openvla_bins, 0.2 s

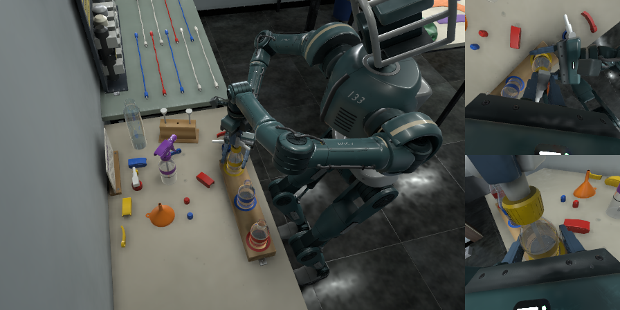R 3 29 1280, -26 93 -27, -96 -23 13, 66. L 10 -55 1202, -6 62 78, 65 -57 50, 20. Base. Camera 1087, 4 -63 -78

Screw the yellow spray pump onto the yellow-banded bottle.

128 128 128 128 128 128 152 127 129 126 132 84 72 0 128 128 128
